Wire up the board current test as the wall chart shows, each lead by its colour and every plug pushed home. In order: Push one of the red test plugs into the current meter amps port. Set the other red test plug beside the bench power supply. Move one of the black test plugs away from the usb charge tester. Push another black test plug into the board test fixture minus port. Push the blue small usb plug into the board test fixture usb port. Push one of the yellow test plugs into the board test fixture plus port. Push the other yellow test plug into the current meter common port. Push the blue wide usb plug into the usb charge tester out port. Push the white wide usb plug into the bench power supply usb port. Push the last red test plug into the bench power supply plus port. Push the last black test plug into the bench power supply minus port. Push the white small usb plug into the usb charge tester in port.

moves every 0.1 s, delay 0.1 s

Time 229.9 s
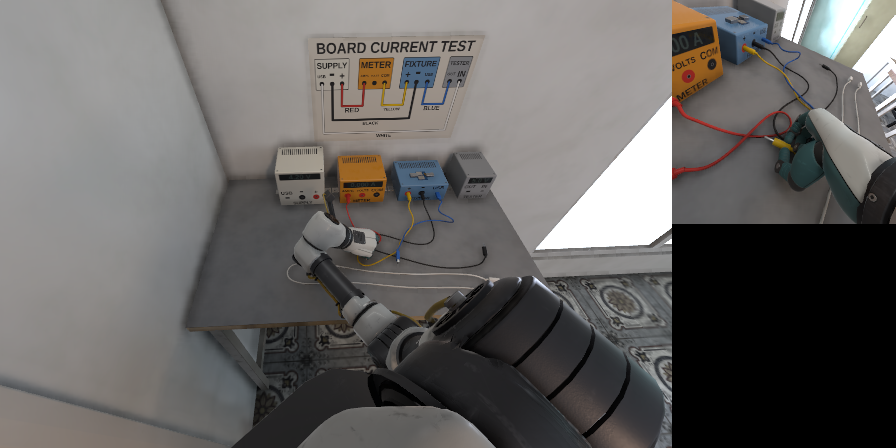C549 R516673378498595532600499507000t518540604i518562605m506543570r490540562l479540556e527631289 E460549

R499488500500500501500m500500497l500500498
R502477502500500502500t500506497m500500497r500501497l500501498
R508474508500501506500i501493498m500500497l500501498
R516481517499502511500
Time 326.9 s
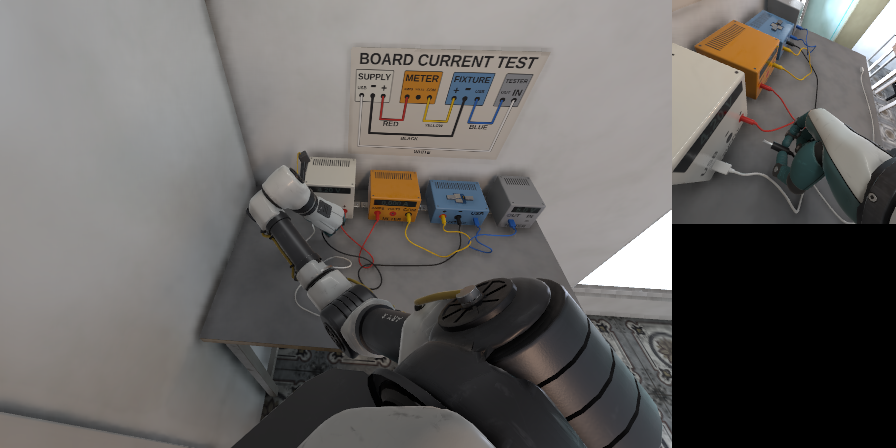C549 R492651382489594532598517486002t519534606i519556608m507545563r490543556l478541551e506622300 E460549

hold
hold
hold
R501506501
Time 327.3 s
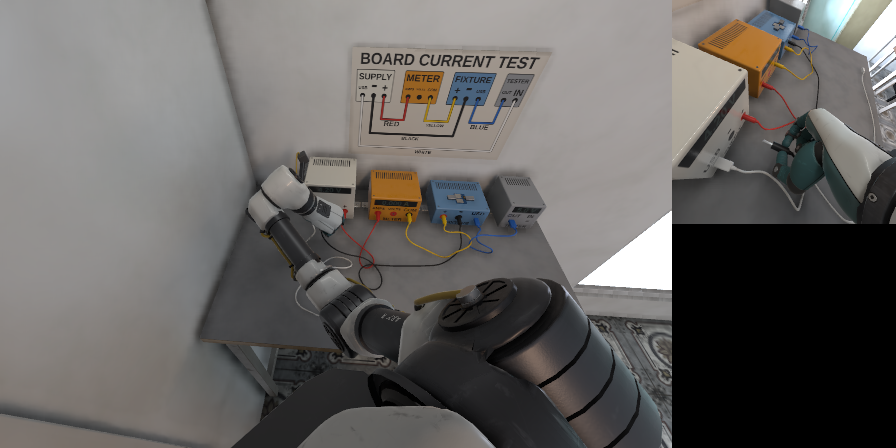C549 R492652382488594532598516487002t519534606i519556608m507545563r490543556l478541551e506622300 E460549

R501515504
R501522505
R501523505
R501519504
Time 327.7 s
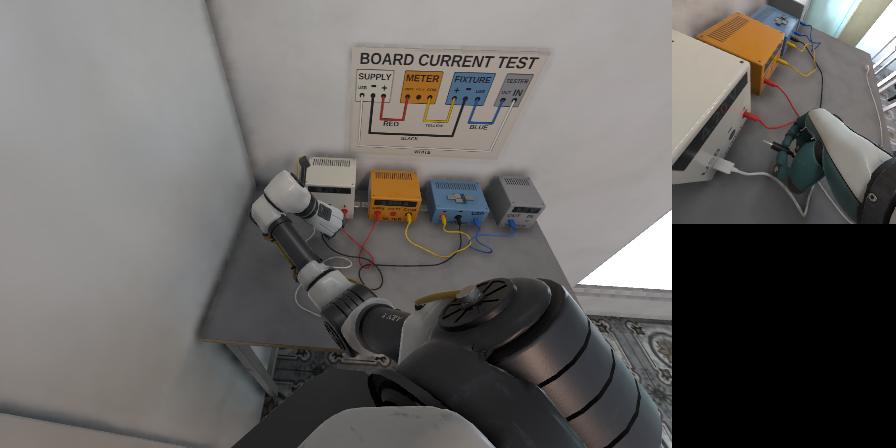C549 R492657383488594532598516487002t519534606i519556608m507545563r490543556l478541551e506622300 E460549

R501512503t500504498
R500505501
hold
hold
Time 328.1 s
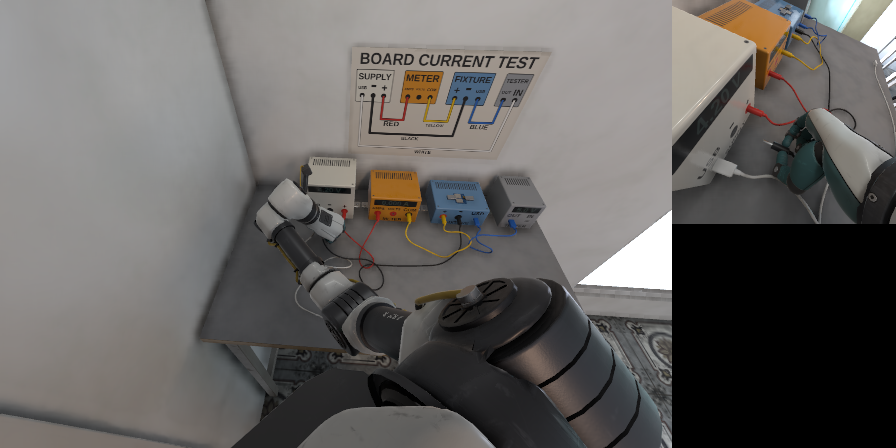C549 R493664385488594532598516487001t519534606i519556608m507545563r490543556l478541551e507622301 E460549

hold
hold
R500499500t500505497i501496498
R500499501t500507496i501494497
R501499503
